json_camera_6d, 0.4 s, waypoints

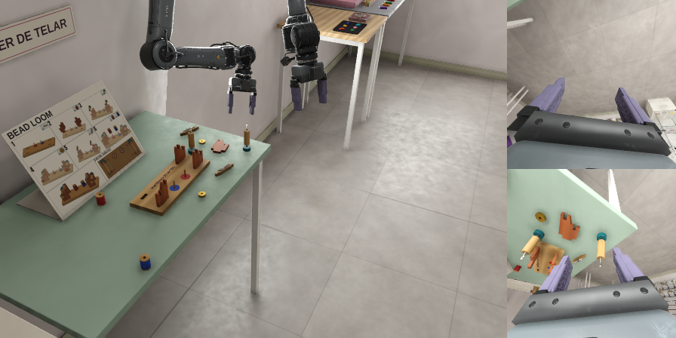R -48 -221 1757, -7 99 14, 95 2 32, 76. L 180 -208 1455, 12 93 34, 81 -29 50, 94. Base. Camera 952, 1 -82 -57
{"right": {"position": [-0.048, -0.221, 1.757], "rotation": [-0.311, -0.152, 0.938, 0.948, 0.019, 0.317], "gripper": 0.076}, "left": {"position": [0.180, -0.208, 1.455], "rotation": [-0.567, -0.217, 0.795, 0.814, -0.294, 0.500], "gripper": 0.094}, "base": [0.000, 0.000, 0.000]}

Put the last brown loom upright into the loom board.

{"right": {"position": [-0.112, -0.175, 1.744], "rotation": [0.130, 0.034, 0.991, 0.978, 0.161, -0.134], "gripper": 0.076}, "left": {"position": [0.180, -0.209, 1.455], "rotation": [-0.567, -0.218, 0.795, 0.814, -0.293, 0.501], "gripper": 0.094}, "base": [0.000, 0.000, 0.000]}
